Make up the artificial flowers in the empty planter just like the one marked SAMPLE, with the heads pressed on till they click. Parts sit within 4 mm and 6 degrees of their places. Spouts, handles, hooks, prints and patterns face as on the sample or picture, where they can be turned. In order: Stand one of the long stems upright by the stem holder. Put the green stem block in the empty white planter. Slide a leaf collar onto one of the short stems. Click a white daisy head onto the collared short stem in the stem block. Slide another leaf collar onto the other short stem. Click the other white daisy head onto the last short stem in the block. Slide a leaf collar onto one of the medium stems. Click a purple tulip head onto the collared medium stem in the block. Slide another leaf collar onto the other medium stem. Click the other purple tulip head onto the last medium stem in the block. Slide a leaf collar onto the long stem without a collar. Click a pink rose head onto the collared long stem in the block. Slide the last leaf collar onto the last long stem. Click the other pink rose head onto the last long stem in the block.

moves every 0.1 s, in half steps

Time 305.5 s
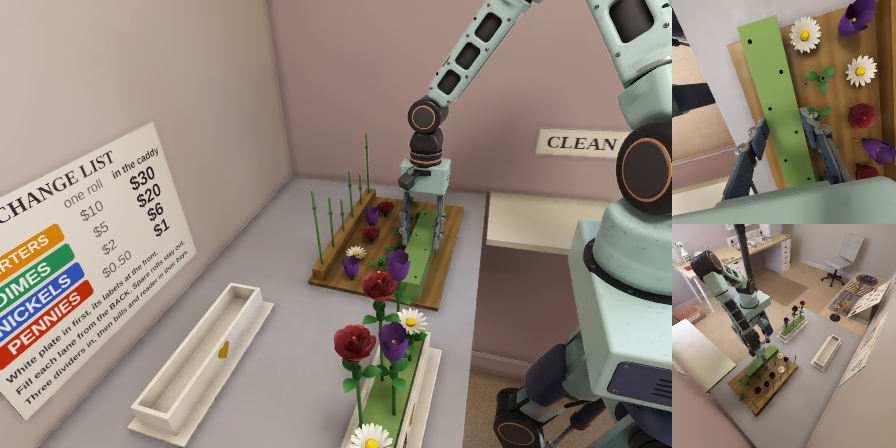C533 R539636439497600492407500536054e588496421

hold
R500500500500500500492
hold
hold
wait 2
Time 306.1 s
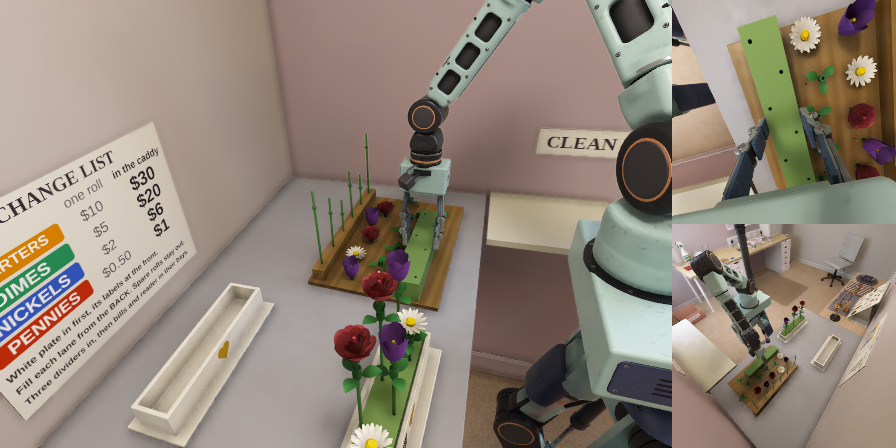C533 R539636439497600492407500536053e588496421

R500482500
R497464497
R485444479
R469434460
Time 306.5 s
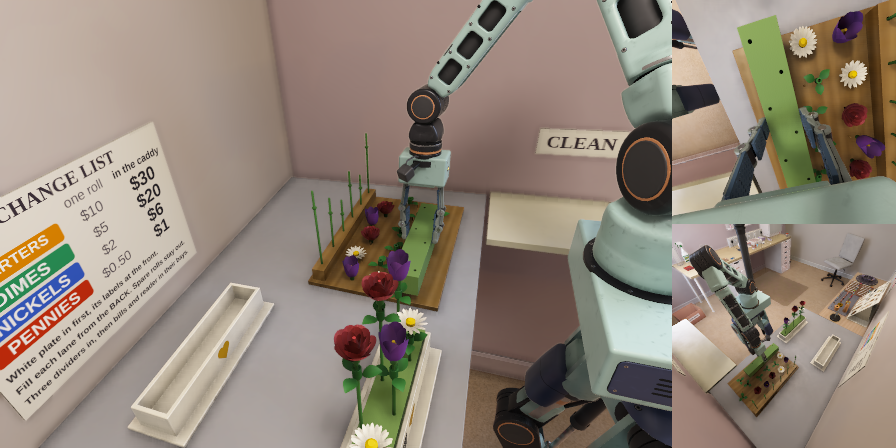C533 R537629437497600492407500536053e589492417

R451440442
R437452430497498500500
R430462426
R424470426
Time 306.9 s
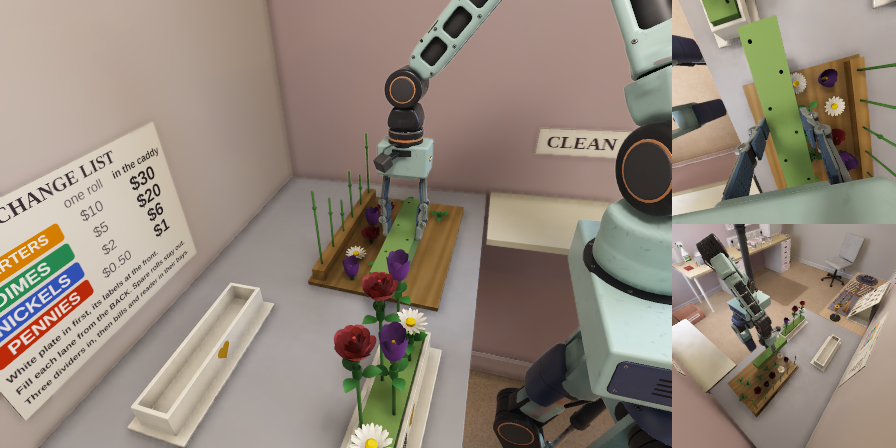C533 R525618423497600492407500536053e584485408

R421476429499498501500
R419478431
R416482434499498501500
R412484433e448516495
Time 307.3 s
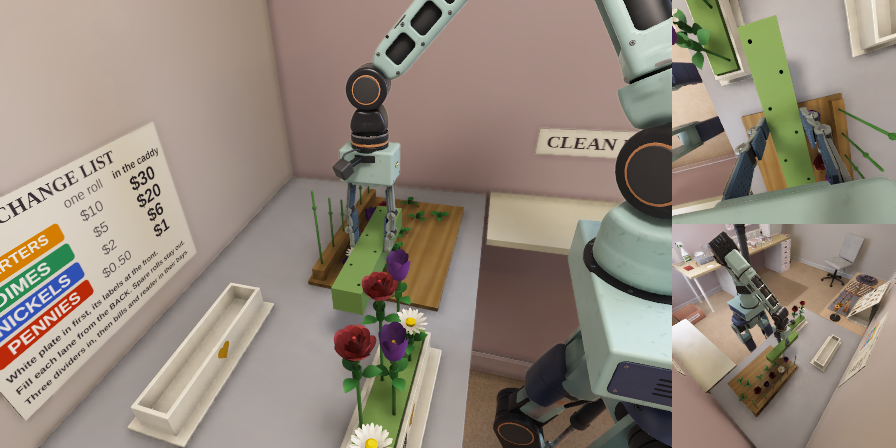C533 R507614408497600491406500535053e573485404

R410488437e445520498
R410490443499498501500e441524494
R406492444497498503500e436528492
R404494448
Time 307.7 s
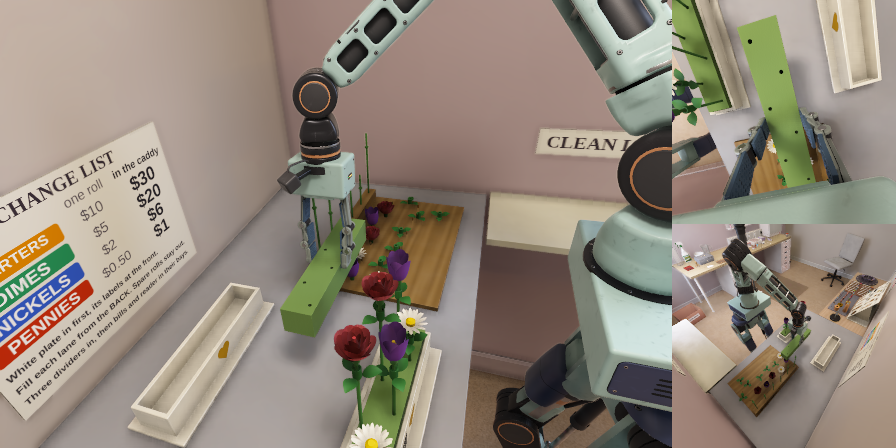C533 R486611395497599490406501533053e560490403

R404496454
R401498454499498501500
R401500457
R399504462
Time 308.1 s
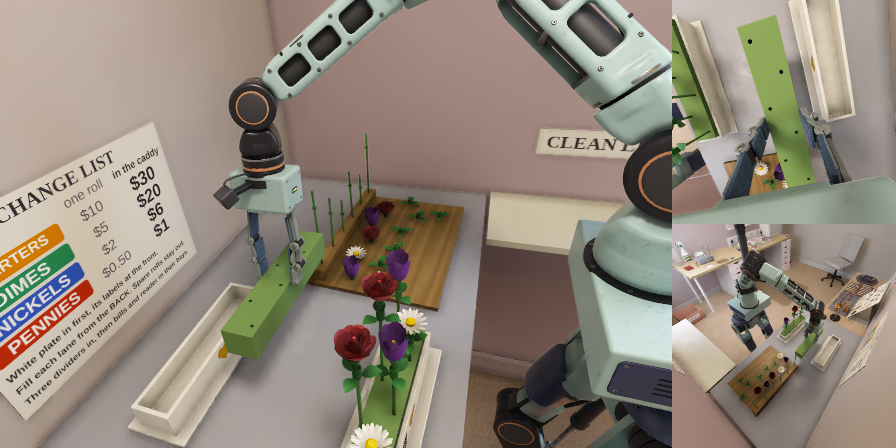C533 R465611386498599489405502533053e544500400

R396506465
R396510468499498504500
R398514474
R401518479
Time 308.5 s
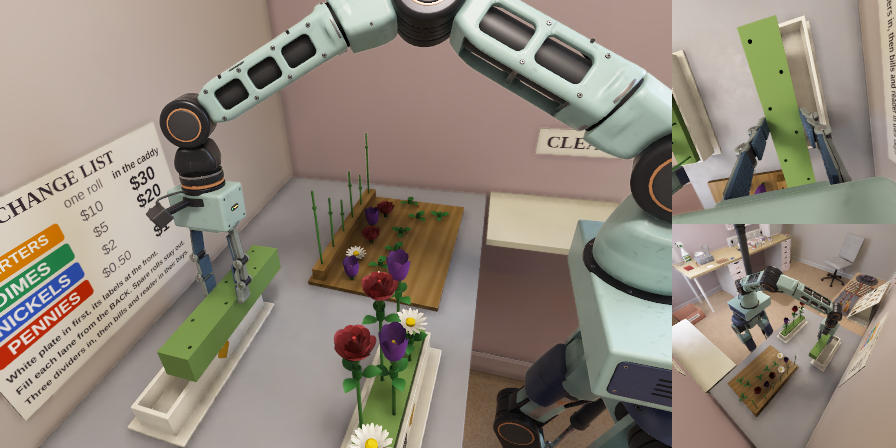C533 R443613380497599489405501532053e527515394

R414524484
R435530491
R462528498500500503500
R483522503
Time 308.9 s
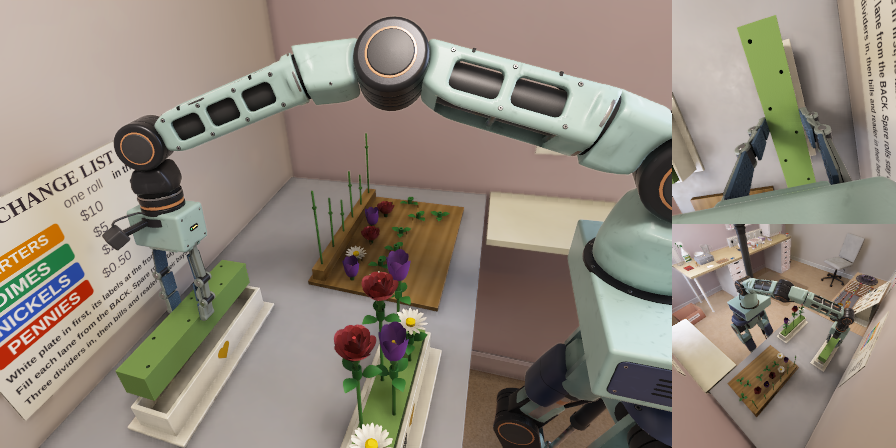C533 R428620377497599488405501532053e516531386

R494512503
R500502500
hold
hold
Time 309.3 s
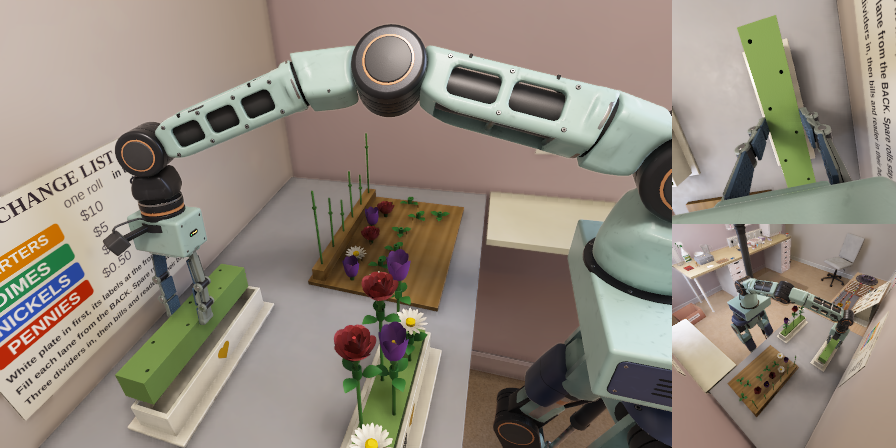C533 R428621377496599488405500532053e516532386

hold
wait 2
R501500501
R506504503
R508506503
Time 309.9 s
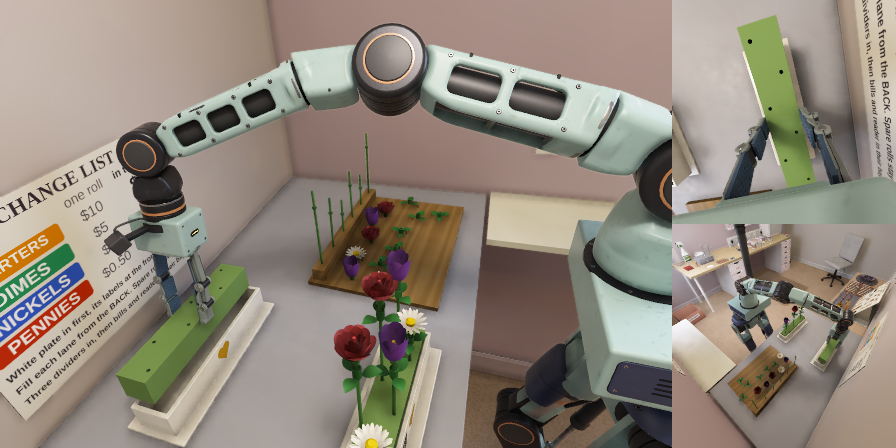C533 R428622378496599488405500532053e516532386

R510506502
R507506501
R504506501
R504506501
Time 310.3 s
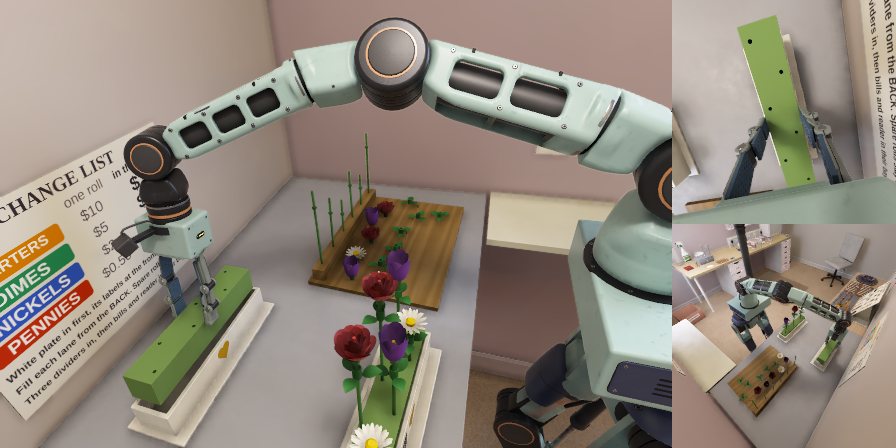C533 R430623378496599488405500532053e517531387

R503506500
R500506500
R500508500
R501510499
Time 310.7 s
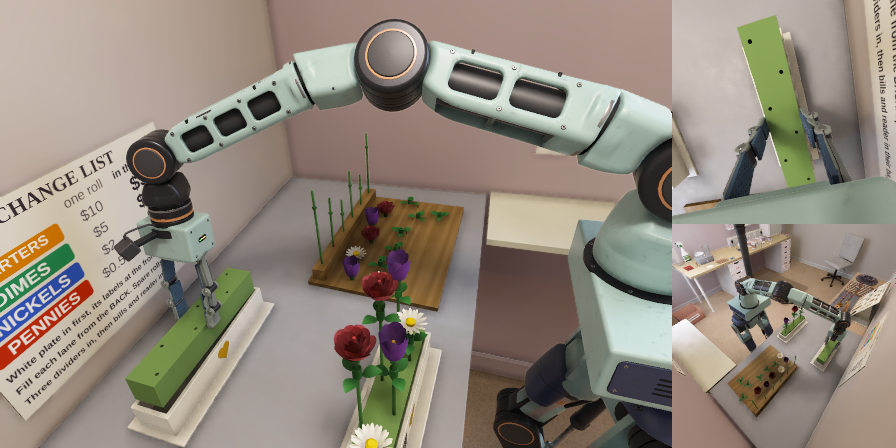C533 R430625378496599488405500532053e517531388

R501510499
R500510500
R500510500
R500510500503500500500
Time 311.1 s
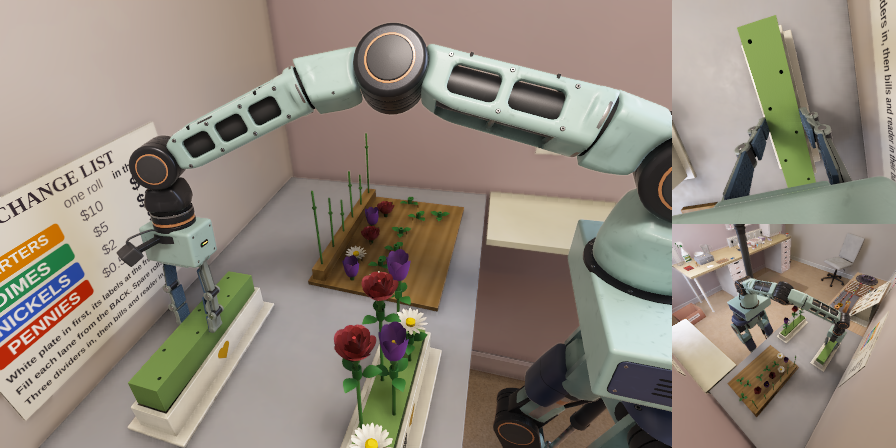C533 R430627378497599488405500531053e517532388

R500510500
R500510500
R500510500501500499500
R499510499
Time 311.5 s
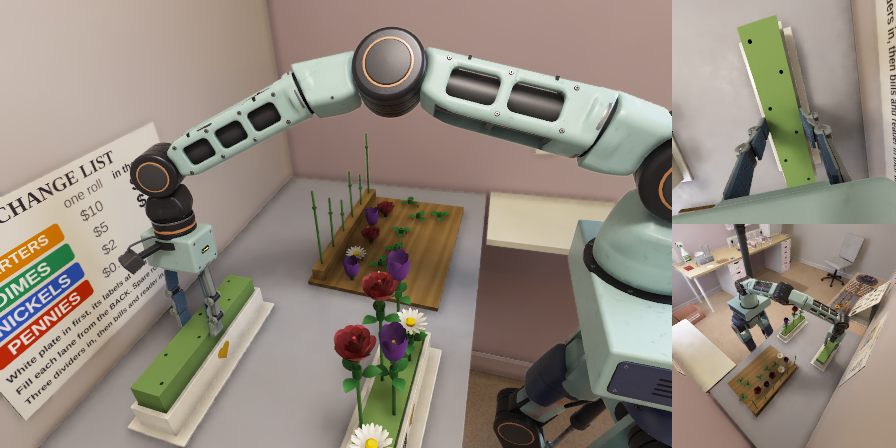C533 R430630378497599490405500531053e516534387

R500510500503500500500
R500510500
R500510500
R500512500501500499500
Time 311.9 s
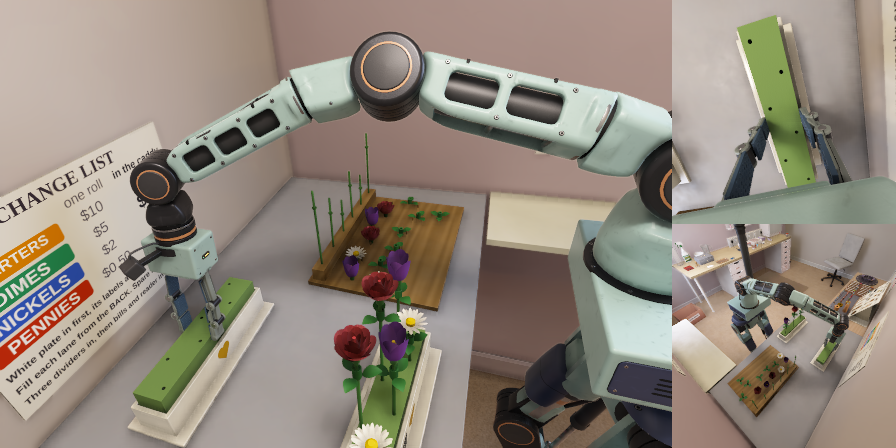C533 R430632377497600491405500531053e516535386

R499510499
R500510500
R500510500
R500510500
